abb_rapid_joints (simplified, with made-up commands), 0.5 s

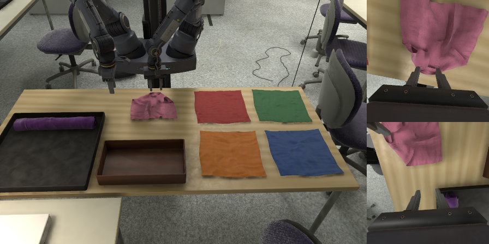R joints 8 32 19 102 -36 57 -59, 460 -188 148, 0 0 -100, 100 0 0, 38. L joints -22 47 14 115 -45 40 -100, 349 6 66, 0 0 -100, 14 -99 0, 40. Torso joints 471. Base. Camera 1567 88 927, -74 4 -67, 4 100 1
T_ROB_R: MoveAbsJ [8.3,31.9,19.2,102.1,-36.3,56.7,-58.5], v10, fine, tool0;
T_ROB_R: g_MoveTo 37.7;
T_ROB_L: MoveAbsJ [-21.8,46.7,13.5,115.4,-45.1,39.5,-99.6], v10, fine, tool0;
T_ROB_L: g_MoveTo 40.3;
Set_torso [471.4];
Set_base [0.0,0.0,0.0];

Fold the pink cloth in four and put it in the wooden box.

T_ROB_R: MoveAbsJ [4.8,35.9,18.4,101.2,-37.8,55.0,-54.1], v80, fine, tool0;
T_ROB_R: g_MoveTo 34.7;
T_ROB_L: MoveAbsJ [-19.7,43.2,10.7,111.2,-38.7,42.9,-90.6], v100, fine, tool0;
T_ROB_L: g_MoveTo 37.3;
Set_base [-0.1,-0.1,0.0];
